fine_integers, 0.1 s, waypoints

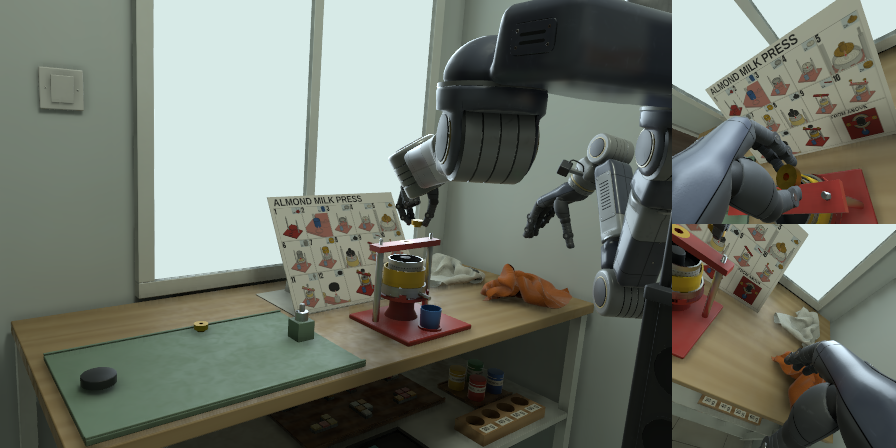R 416 -349 222, 0 0 -100, 100 0 0, 96, tips 15 -12 123, 21 106 124, 4 106 125, -13 107 122, -28 104 102. L 613 -119 237, -1 1 -100, -87 -49 0, 21, tips 15 -26 124, 25 -60 126, 5 -63 125, -10 -43 56, -22 -42 51. Base. Camera -409 696 452, 85 -49 -18, -49 -87 6
41550,-34861,22163,-22203,-22206,26,9600,1495,-1203,12306,2111,10564,12424,395,10632,12533,-1254,10667,12163,-2815,10435,10223,61328,-11925,23724,-27071,15913,137,2100,1532,-2567,12420,2454,-6028,12585,547,-6306,12535,-1037,-4259,5611,-2191,-4178,5064,0,0,0

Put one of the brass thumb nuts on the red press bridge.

41554,-34825,22173,-22209,-22216,23,9600,1492,-1200,12307,2113,10562,12425,393,10631,12533,-1256,10666,12164,-2816,10434,10224,60191,-14543,24144,-27125,15789,145,616,1686,-4027,12043,2275,-5189,12308,627,-5663,12324,-967,-4210,5569,-2152,-4180,5052,-43,55,2
